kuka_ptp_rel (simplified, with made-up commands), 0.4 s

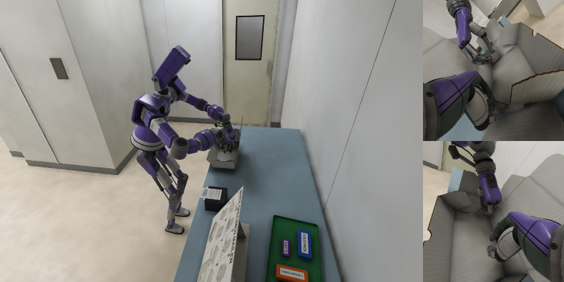R joints 86 41 -86 105 61 -47 14, 477 -35 85, 0 0 -100, 58 81 0, 17, tips 16 36 122, 21 63 123, 4 73 125, -13 70 122. L joints 55 44 -53 100 64 -46 -37, 503 110 41, 29 0 -96, -32 94 -10, 0, tips 14 -36 107, 20 -49 107, 7 -46 61, -10 -43 56. Torso joints 476. Base. Camera 675 -1299 995, -19 82 -54, 98 20 -4

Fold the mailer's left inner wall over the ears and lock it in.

R: PTP_REL {A1 3.77, A2 2.20, A3 0.78, A4 -5.48, A5 18.87, A6 0.09, A7 -23.68}
R: GRIP(30.2)
R: SET_thumb({thumb_x -0.9, thumb_y -10.7, thumb_z 3.3})
R: SET_index({index_x -0.1, index_y 5.1, index_z 2.0})
R: SET_middle({middle_x 0.0, middle_y -1.4, middle_z 0.4})
